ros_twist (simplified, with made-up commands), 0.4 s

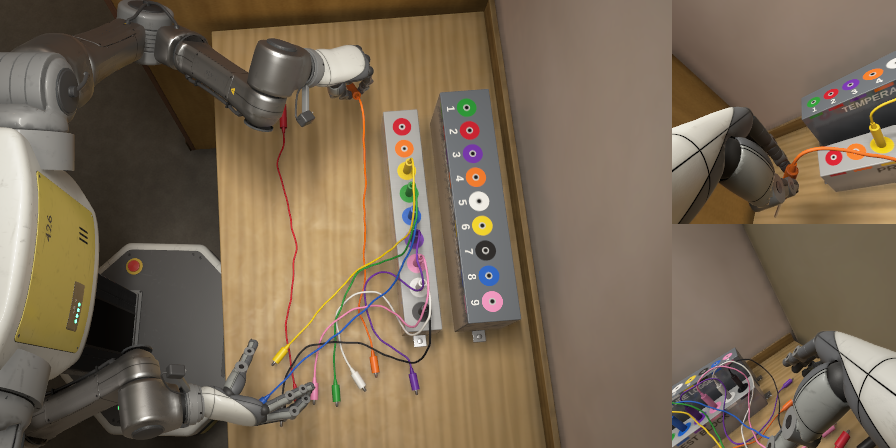R 407 -112 213, 54 67 -50, 78 -63 0, 104, tips 9 -10 133, 25 112 135, 7 113 135, -11 113 131. L 528 396 227, 13 6 -99, -89 -44 -14, 2, tips 16 -37 134, 18 -62 136, 7 -48 68, -11 -46 60. Base. Camera 512 -169 1460, -1 24 -97, 100 2 -1

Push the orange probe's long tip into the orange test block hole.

right_twist: {linear: {x: 0.000, y: 0.000, z: 0.000}, angular: {x: 0.00, y: 0.00, z: 0.00}}
right_gripper: {position: 0.104}
right_thumb: {thumb_x: 0.000, thumb_y: 0.000, thumb_z: 0.000}
right_index: {index_x: 0.000, index_y: 0.000, index_z: 0.000}
right_middle: {middle_x: 0.000, middle_y: 0.000, middle_z: 0.000}
right_ring: {ring_x: 0.000, ring_y: 0.000, ring_z: 0.000}
left_twist: {linear: {x: 0.069, y: -0.057, z: 0.118}, angular: {x: -0.61, y: -0.30, z: 0.23}}
left_gripper: {position: 0.000}
left_thumb: {thumb_x: 0.000, thumb_y: 0.000, thumb_z: 0.000}
left_index: {index_x: 0.000, index_y: 0.000, index_z: 0.000}
left_middle: {middle_x: 0.000, middle_y: 0.000, middle_z: 0.000}
left_ring: {ring_x: 0.000, ring_y: 0.000, ring_z: 0.000}
cmd_vel: {linear: {x: 0.000, y: 0.000}, angular: {z: 0.000}}
